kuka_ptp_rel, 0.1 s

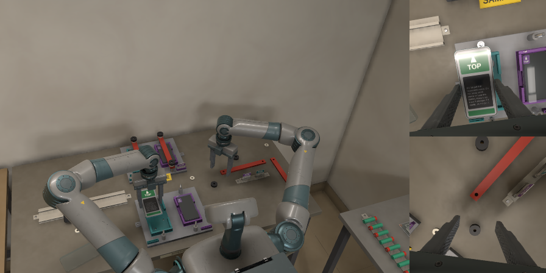R joints 113 44 -101 105 107 -91 118, 579 -238 78, -1 0 -100, -86 -52 0, 76. L joints 128 32 -112 118 118 -77 71, 491 128 103, 1 1 -100, -9 -100 -1, 72. Torso joints 507. Base. Camera -544 415 1379, 68 -34 -65, -41 -91 5

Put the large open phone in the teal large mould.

R: PTP_REL {A1 0.04, A2 1.48, A3 -0.85, A4 -1.52, A5 -0.74, A6 -0.34, A7 1.84}
L: PTP_REL {A1 -0.94, A2 -0.52, A3 -0.60, A4 1.03, A5 -1.46, A6 1.36, A7 1.42}
L: GRIP(63.3)
